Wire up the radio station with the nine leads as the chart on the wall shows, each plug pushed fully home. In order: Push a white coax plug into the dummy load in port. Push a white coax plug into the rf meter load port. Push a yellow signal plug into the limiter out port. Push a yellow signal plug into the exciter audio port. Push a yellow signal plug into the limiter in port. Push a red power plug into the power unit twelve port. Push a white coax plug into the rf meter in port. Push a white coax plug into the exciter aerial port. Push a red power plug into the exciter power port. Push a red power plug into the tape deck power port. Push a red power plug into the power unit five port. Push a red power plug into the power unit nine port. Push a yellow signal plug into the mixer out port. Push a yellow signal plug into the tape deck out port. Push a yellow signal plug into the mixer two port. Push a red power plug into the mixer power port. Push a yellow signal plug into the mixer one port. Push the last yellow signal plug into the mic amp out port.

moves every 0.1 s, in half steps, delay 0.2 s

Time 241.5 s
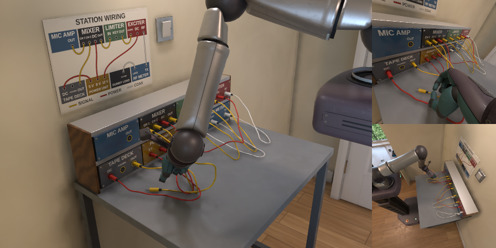C524 R481640451458590510515496599000t518538606i519556607m506544574r490540566l479539560e525520455

R507530548496490505500
R506510539
hold
hold
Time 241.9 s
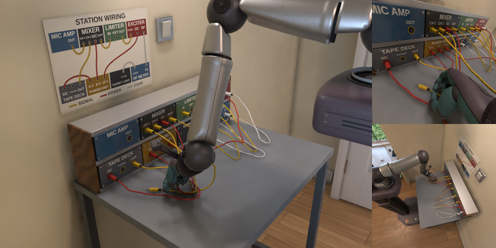C524 R481647457455589503507500600000t518538606i519556607m506544574r490540566l479539560e526524459

hold
hold
R493500499t500496500i499504500
R484504500500498500500t500494500i499506500
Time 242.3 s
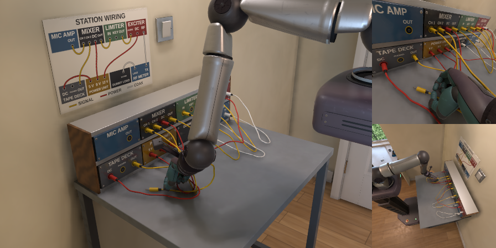C524 R481648458455589503507500600000t518538606i519556607m506544574r490540566l479539560e527524460

R480512499
R483518501
R489524501500498500500
R494524500
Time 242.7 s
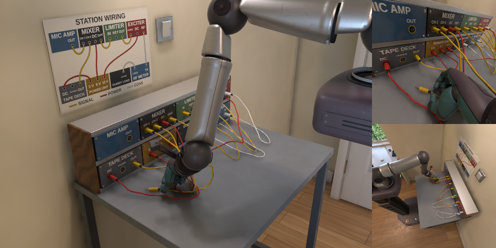C524 R478649458455589503506500600005t518532606i518561607m506544574r490540566l479539560e526526459

R500518500r500500501
hold
hold
Rt500505500i501496500
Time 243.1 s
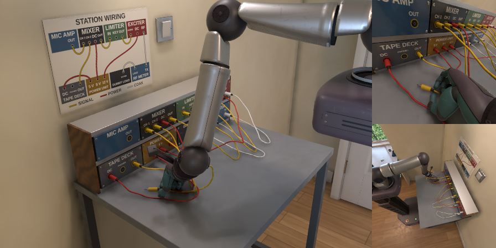C524 R477652458455589503506500600006t518532606i518562607m506544574r490540566l479539560e525529458

hold
Ri500496500
Ri500495500
hold
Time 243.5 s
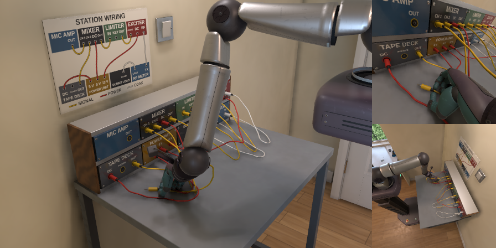C524 R477653458455589503506500600000t518536606i519558608m506544574r490540566l479539560e525529458

Rt499501500i500495500
Rt499497500i500498500
Rt500502498i501496498m500500499r500500499l500500499
Rt500503498m500500498r500500498l500500498
